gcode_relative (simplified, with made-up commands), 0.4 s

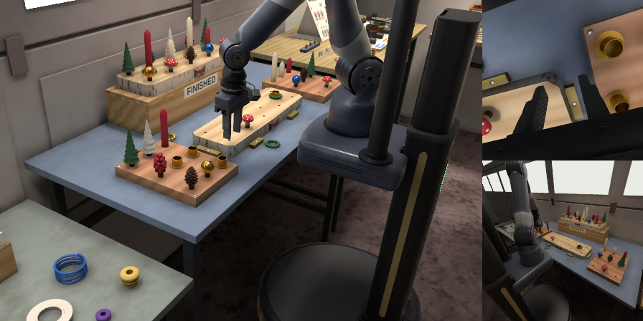R 323 257 100, 0 -1 -100, 2 100 -1, 41. Base. Camera -281 1282 680, 42 -76 -49, -86 -50 4

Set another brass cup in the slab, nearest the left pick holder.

G91 G1 X-15.2 Y66.9 Z-30.9
